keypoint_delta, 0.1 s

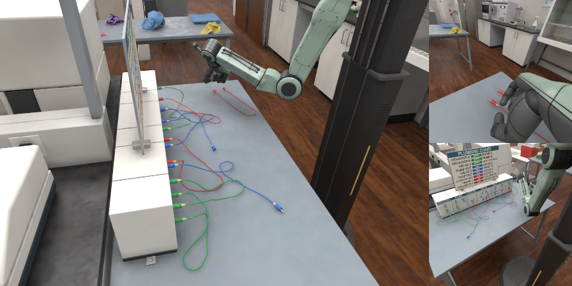R -14 592 1335, -36 90 26, 72 9 69, 9, tips 23 37 129, 24 76 131, 8 53 89, -13 48 80. Base. Camera 680, 0 58 81, 100 0 0

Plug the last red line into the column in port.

R518523512529505524529502510t500501500i500499500m500500500r500500500 B500500500
